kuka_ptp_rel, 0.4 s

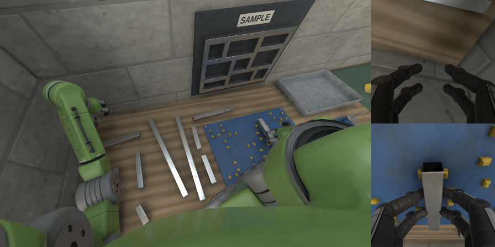R joints 71 -29 74 64 158 126 -20, 300 -541 36, 39 1 -92, -1 100 0, 19, tips 18 -17 146, 18 18 146, -18 18 146, -18 -17 146. L joints 9 -17 79 64 40 -124 -41, 570 288 163, 43 13 -89, -28 96 0, 35, tips 18 25 147, 18 -25 147, -18 -25 147, -18 25 147. Torso joints 683. Base. Camera 98 -19 687, 51 -13 -85, -25 -97 0

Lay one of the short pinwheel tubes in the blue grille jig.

R: PTP_REL {A1 -0.07, A2 0.32, A3 -1.47, A4 -0.05, A5 1.00, A6 -1.80, A7 0.69}
R: GRIP(4.1)
L: GRIP(35.2)
